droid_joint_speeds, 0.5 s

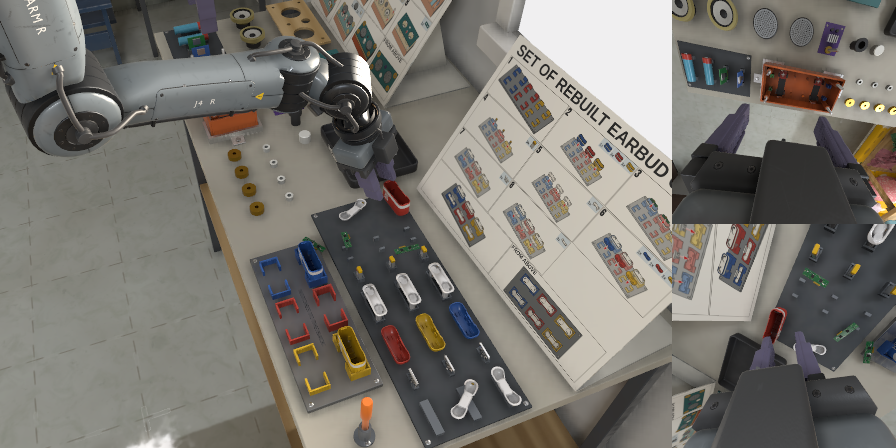R joints -9 -10 -12 86 31 -58 34, 412 -142 832, 29 -3 -96, -78 -58 -22, 32. L joints -33 -1 2 126 11 -93 -13, 240 270 946, 0 0 -100, 0 -100 0, 94. Torso joints 626. Base. Camera 87 -785 1552, 24 61 -75, 93 -36 0

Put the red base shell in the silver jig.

[0.49, -0.01, 0.10, -0.52, 0.10, -0.51, 0.83, 0.66, 0.00, 0.00, 0.00, 0.00, 0.00, 0.00, 0.00, 0.00, 0.000, 0.000, 0.000, 0.000]
